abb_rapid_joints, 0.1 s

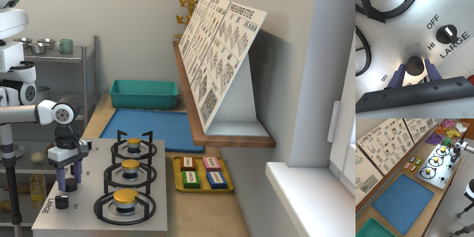R joints 108 93 -82 104 -85 96 -149, 517 -413 87, 1 -1 -100, -57 -82 0, 51. Torso joints 580. Base. Camera 767 -1458 667, 5 94 -33, 100 -4 5
MoveAbsJ [108.1,93.2,-82.3,103.7,-85.3,96.2,-148.8], vmax, fine, tool0;
g_MoveTo 50.7;
Set_torso [579.7];
Set_base [0.0,0.0,0.0];

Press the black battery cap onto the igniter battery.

MoveAbsJ [107.9,93.3,-82.2,103.4,-85.1,96.4,-149.0], vmax, fine, tool0;
g_MoveTo 59.7;
